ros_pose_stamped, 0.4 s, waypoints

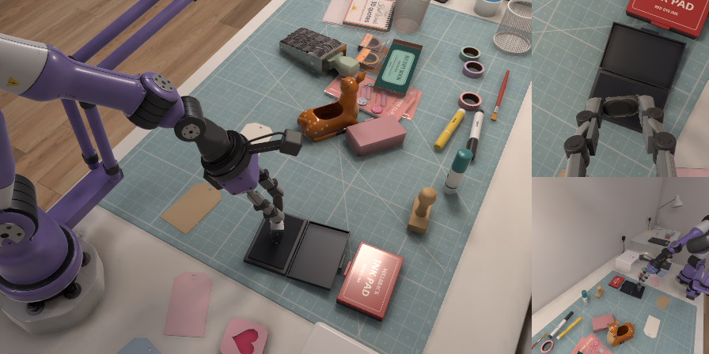R 246 244 112, 42 30 -86, 50 -86 -5, 31. Camera 460 -148 715, -32 55 -77, 86 51 0
pose: {position: {x: 0.2456, y: 0.2436, z: 0.1121}, orientation: {x: -0.932, y: -0.245, z: -0.250, w: 0.093}}
gripper: {position: 0.0308}

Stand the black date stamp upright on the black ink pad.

pose: {position: {x: 0.2467, y: 0.2418, z: 0.1041}, orientation: {x: -0.932, y: -0.245, z: -0.249, w: 0.093}}
gripper: {position: 0.0218}
